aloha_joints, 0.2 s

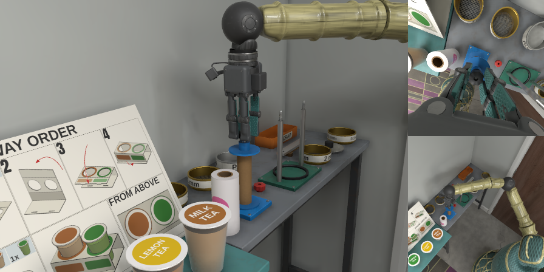R joints 115 16 81 83 -66 -92 -129, 760 97 197, -1 0 -100, 25 -97 0, 28. Torso joints 448. Camera 167 714 462, 73 -61 -31, -65 -76 -4
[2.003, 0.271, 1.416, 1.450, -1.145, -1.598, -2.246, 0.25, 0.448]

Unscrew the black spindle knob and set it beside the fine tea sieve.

[1.968, 0.274, 1.465, 1.449, -1.183, -1.631, -2.686, 0.21, 0.449]
